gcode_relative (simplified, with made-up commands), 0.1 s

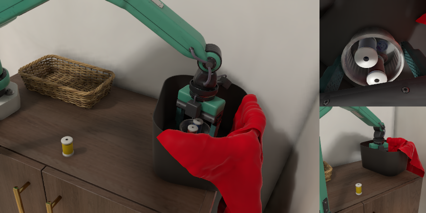R 539 -253 29, 0 0 -100, 59 -81 0, 89. Camera 232 -803 511, 28 78 -55, 96 -28 9

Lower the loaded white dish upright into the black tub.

G91 G1 X0.0 Y0.0 Z6.9 A0.0 B0.0 C0.0 S98.8
